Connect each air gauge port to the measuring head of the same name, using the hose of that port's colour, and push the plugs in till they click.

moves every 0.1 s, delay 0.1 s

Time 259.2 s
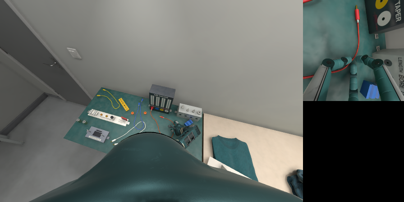C556 R552721328492577563581468549014t500486651i514508653m487508652e523643264

R499505499
R499506499t500497502i498499500m500500501
R500506499t500501502i495497500m503498501
Rt500502502
Rt500502502i495497500m503498501
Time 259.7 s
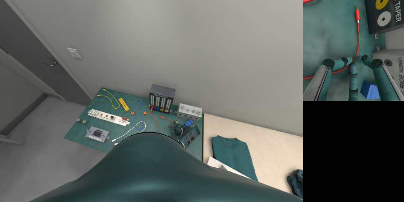C556 R552721329492577564581468549010t500488651i512507653m488507652e524643265

Rt500502501i495497499m503498500
R500505501t500502501i495497499m503498500
Rt500503501m503498500
Rt500503501i494497499m503498500
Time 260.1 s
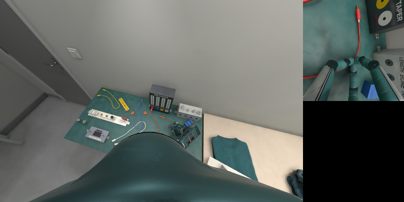C556 R552721329492577563581468549000t500493652i508504653m492504652e524643265

Rt500504500m504498500
Rt500505500i493496498m505497500
Rt500505500
Rm506496499
